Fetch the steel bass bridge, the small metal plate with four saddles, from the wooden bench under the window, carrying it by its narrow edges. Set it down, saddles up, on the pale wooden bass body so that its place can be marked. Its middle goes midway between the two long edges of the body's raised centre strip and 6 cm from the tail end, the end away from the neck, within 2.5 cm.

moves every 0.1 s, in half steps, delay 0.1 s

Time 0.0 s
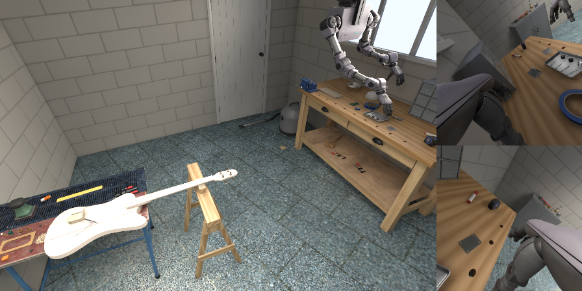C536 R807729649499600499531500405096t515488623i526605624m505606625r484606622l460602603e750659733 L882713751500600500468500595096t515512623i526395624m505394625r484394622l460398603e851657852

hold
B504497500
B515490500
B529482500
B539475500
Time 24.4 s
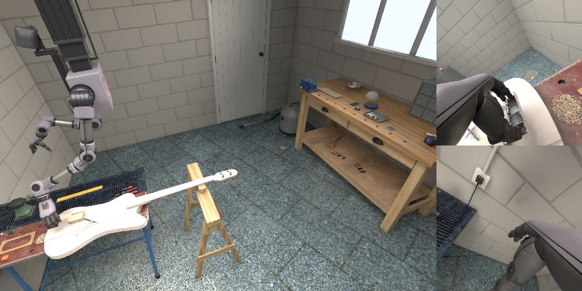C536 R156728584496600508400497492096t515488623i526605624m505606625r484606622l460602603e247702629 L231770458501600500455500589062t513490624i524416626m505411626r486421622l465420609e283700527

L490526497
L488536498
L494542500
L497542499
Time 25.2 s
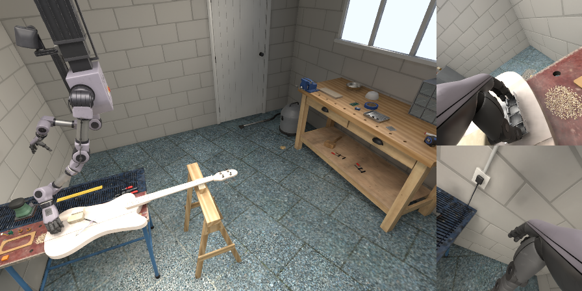C536 R156728584496600508400497492096t515488623i526605624m505606625r484606622l460602603e247702629 L229784458501600500455500589062t513490624i524416626m505411626r486421622l465420609e275697523

L500510500
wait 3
L500502500t504465493i498521497
Lt504476497i499513499m500508499r500495500l499496500
Lt503497501i500498501m500498500r499487501l498491499
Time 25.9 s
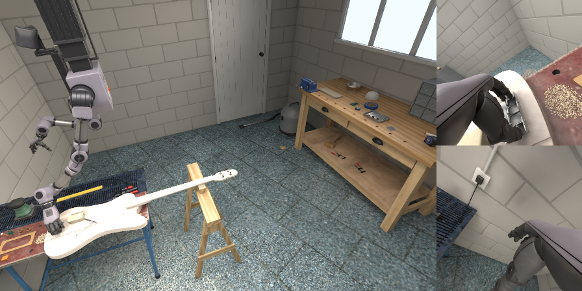C536 R156728584496600508400497492096t515488623i526605624m505606625r484606622l460602603e247702629 L229785458501600500455501589062t512490624i524416626m505411626r486421622l465420609e274696523

L500502500501500502500t503513500i501488500m500492500r498483500l497485497
Lt502516500i501486500m500490500r499486500l498489498
Lt501519498i501485498r499492499
Li501493499m500497500l499497499
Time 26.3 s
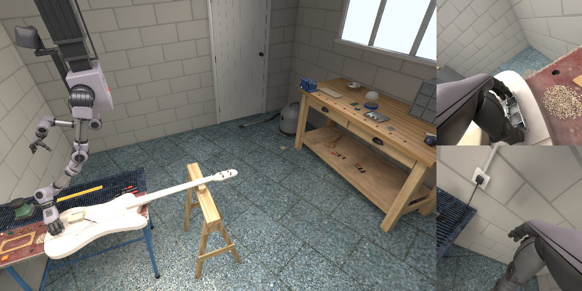C536 R156728584496600508400497492096t515488623i526605624m505606625r484606622l460602603e247702629 L229786458500600500455500589079t515499625i525406626m505404626r485405622l462406607e274696523

Lt500502500i500499500m500498500
Lt500498501
Li500503500
Lt500497500
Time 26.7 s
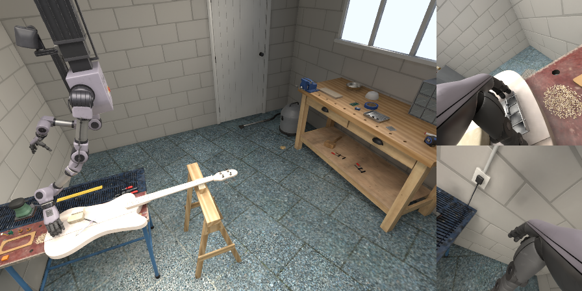C536 R156728584496600508400497492096t515488623i526605624m505606625r484606622l460602603e247702629 L229786458500600500455500589092t515508624i525400626m505402625r485401622l461404606e274696523

hold
hold
L500490500t500502500i500498500m500497500r500498500l500499499
L500478500t500506499i500497500m500493499r500495500l499496498
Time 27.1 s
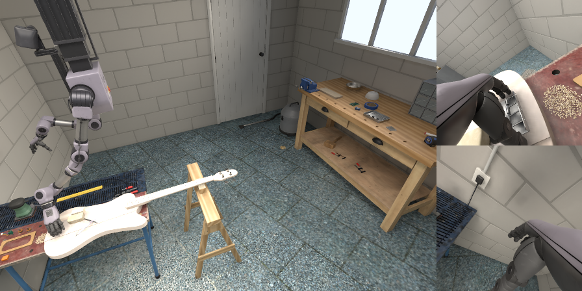C536 R156728584496600508400497492096t515488623i526605624m505606625r484606622l460602603e247702629 L229786458500600500455500589088t515504624i525402625m505401625r485401622l461403606e274696523

L500464500t500507499i500495500m500492500r499494500l499494497
L500450500i501495499m500495500r499494500
L500434500i500496499
L500426500
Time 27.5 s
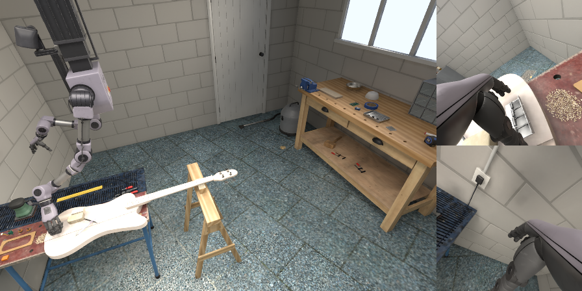C536 R156728584497600508400497492096t515488623i526605624m505606625r484606622l460602603e247702629 L228778458500600500455500589096t515511623i526396625m505393625r484395622l460399603e279698525

L500426500
L500434500
L500450500
L500462500
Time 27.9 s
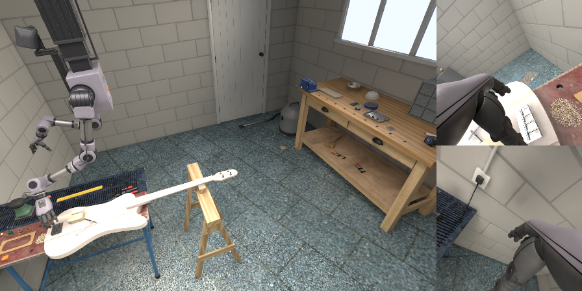C536 R156728584497600508400497492096t515488623i526605624m505606625r484606622l460602603e247702629 L229763458500600500455500589096t515512623i526397625m505393625r484393622l460398603e284700527

L500480500
L500494500
hold
hold
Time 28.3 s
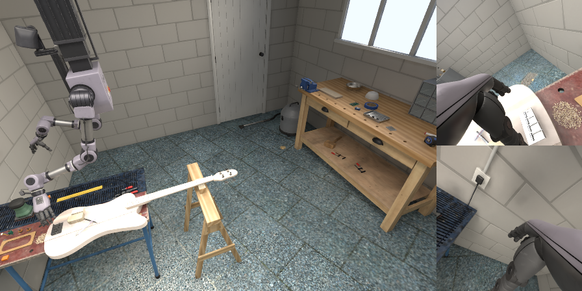C536 R156728584496600508400497492096t515488623i526605624m505606625r484606622l460602603e247702629 L229758458500600500455500589096t515512623i526397625m505393625r484393622l460398603e285700527

hold
hold
hold
hold
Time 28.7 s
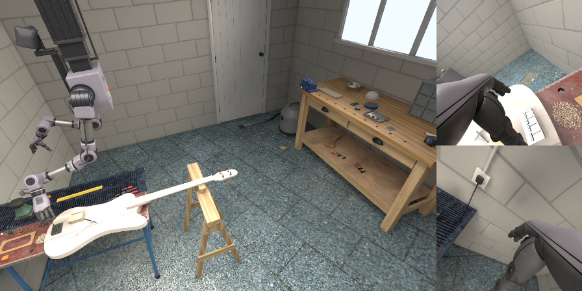C536 R156728584496600508400497492096t515488623i526605624m505606625r484606622l460602603e247702629 L229758458500600500455500589096t515512623i526397625m505393625r484393622l460398603e284700527

hold
hold
